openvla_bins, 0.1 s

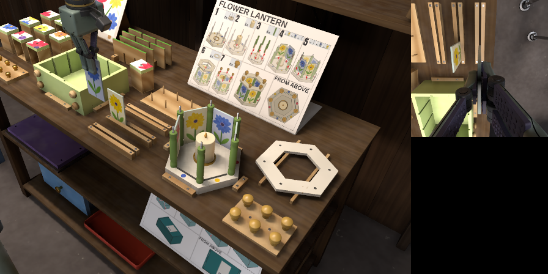R -280 -179 922, -4 76 64, -62 49 -62, 3. Camera 701, 4 -77 -64

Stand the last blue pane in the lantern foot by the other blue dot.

142 128 116 128 128 128 0
